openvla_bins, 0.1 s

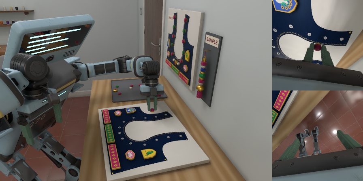R -288 123 615, 1 90 43, -36 41 -84, 110. L 82 91 990, 4 97 22, 99 -8 15, 21. Base. Camera 590, -1 -90 -43

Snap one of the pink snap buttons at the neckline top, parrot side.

128 128 128 128 128 128 255 140 134 114 127 116 122 0 128 128 128
